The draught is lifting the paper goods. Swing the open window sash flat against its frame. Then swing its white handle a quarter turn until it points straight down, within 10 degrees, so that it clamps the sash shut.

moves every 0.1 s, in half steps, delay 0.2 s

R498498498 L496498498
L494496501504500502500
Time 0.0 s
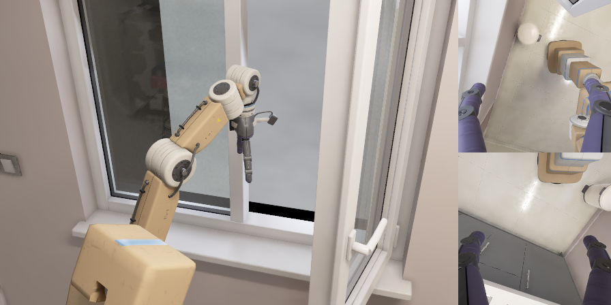C531 R538748356500600500487500599126t500426646i500574647e499668316 L503676537500600500514500401126t500575646i500426647e459651498

L488494503509500505500
L479488508518498512500
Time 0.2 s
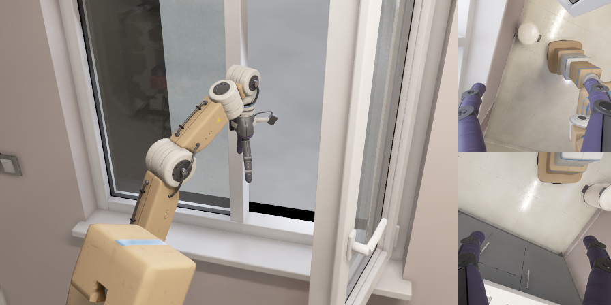C531 R538748356500600500487500599126t500426646i500574647e499668316 L503676537500600500514500401126t500575646i500426647e459651498

R496498498 L467482514529496521500
L458474519538494532500
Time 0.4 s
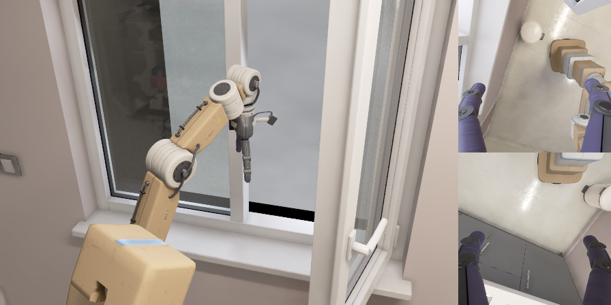C531 R538748356500600500487500599126t500426646i500574647e499668316 L502675538497600504514504401126t500575646i500426647e459651497

L450466524545492539500
L446458524545490545500
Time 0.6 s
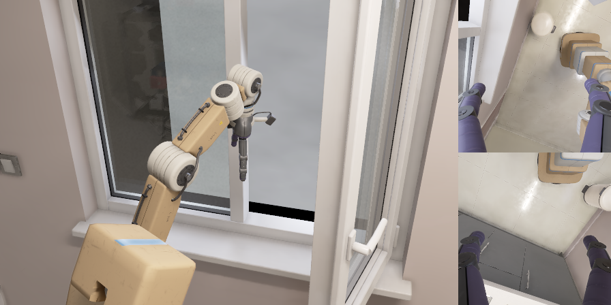C531 R538748356500600500487500599126t500426646i500574647e499668316 L499673540489598515514516402126t500575646i500426647e461651493

L444452523544488549500
L444448521540486550500
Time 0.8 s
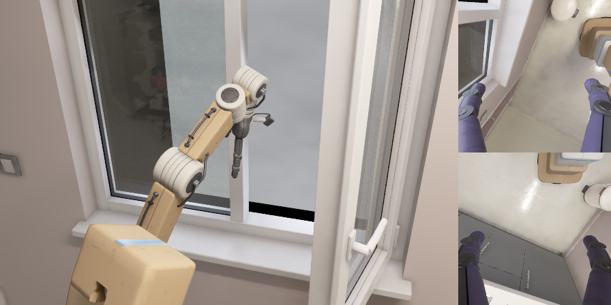C531 R538748356500600500487500599126t500426646i500574647e499668316 L493669543474592530514534407126t500575646i500426647e465652488

L446444518538484552500
L449442514536482552500
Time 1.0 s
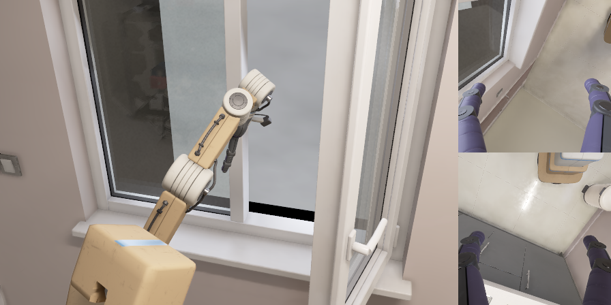C531 R538748355500600500487500599126t500426646i500574647e499668316 L487664545458581541510549414126t500575646i500426647e470654484

L453440507536480552500
L456438501536480550500
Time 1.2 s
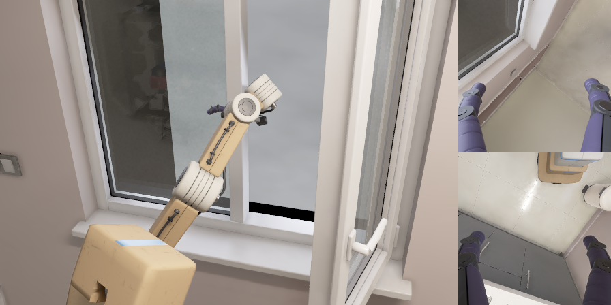C531 R538748355500600500487500599126t500426646i500574647e499668316 L482658547442566548505561421126t500575646i500426647e475657481

L459438497536480550500
L464440488536482546500
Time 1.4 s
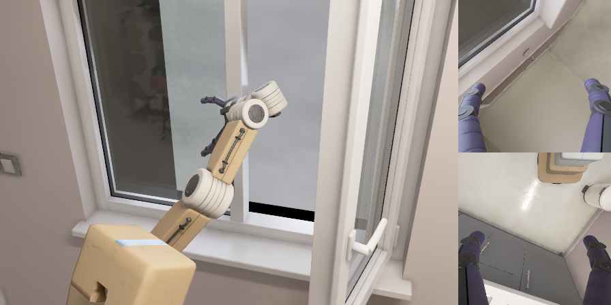C531 R538748355500600500487500599126t500426646i500574647e499668316 L477651548428548550499571430126t500575646i500426647e481661480

L469442477535484544500
L478446462537488540500e564582495
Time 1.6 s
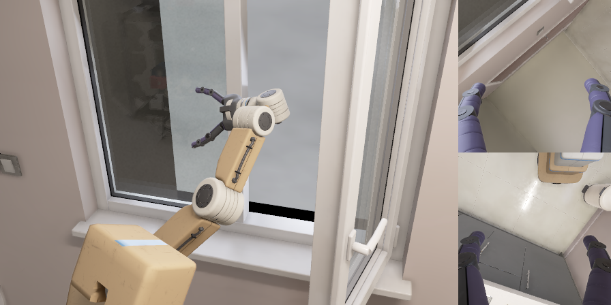C531 R538748355500600500487500599126t500426646i500574647e499668316 L473645547418529550490578438126t500575646i500426647e486666479

L486452449538494534500e562592499
L497460438537500528500e553596504
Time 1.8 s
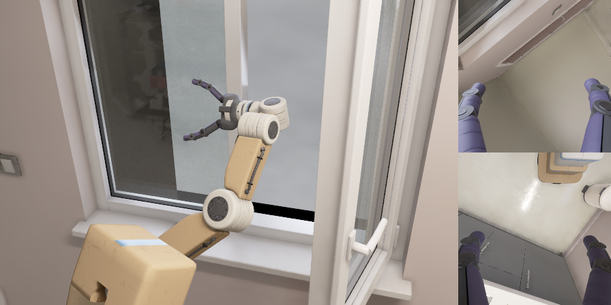C531 R538748355500600500487500599126t500426646i500574647e499668316 L470638545413510548481583448126t500575646i500426647e492672479

L504468429537506524500e545600505
L511476418537512524500
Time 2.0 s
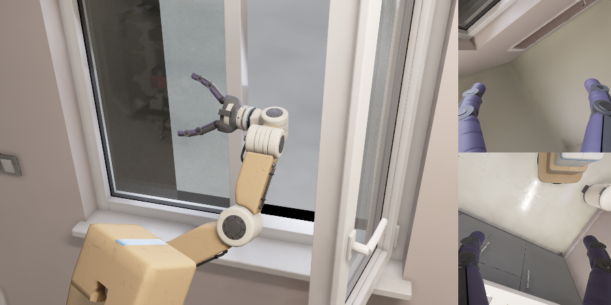C531 R538748355500600500487500599126t500426646i500574647e499668316 L470633539412494547472587459126t500575646i500426647e498681478

L518484411539516524500
L528492408539520526500
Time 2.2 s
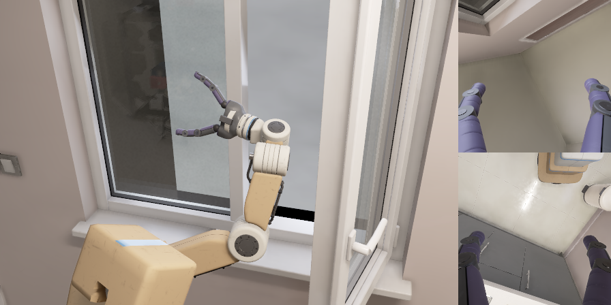C531 R538748355500600500487500599126t500426646i500574647e499668316 L471630531415480549463589472126t500575646i500426647e503692479

L536498407539522526500
L540506409537522526500
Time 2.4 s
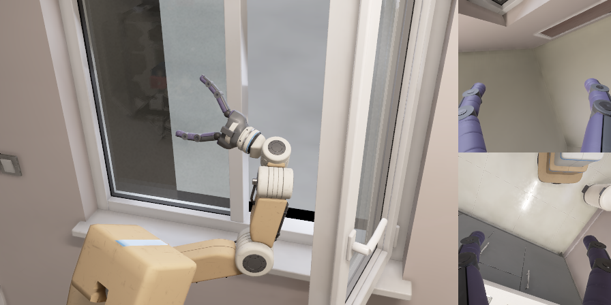C531 R538748355500600500487500599126t500426646i500574647e499668316 L474629522421466551454588487126t500575646i500426647e507703479

L546512412537522526500
L552516413535524526500
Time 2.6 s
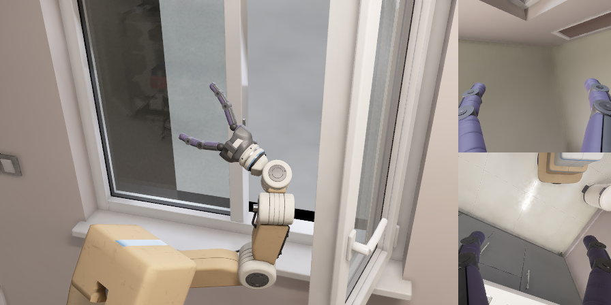C531 R538748355500600500487500599126t500426646i500574647e499668316 L479628512429452552445584503126t500575646i500426647e508714479

L557520417533524526500
L561522418533524526500
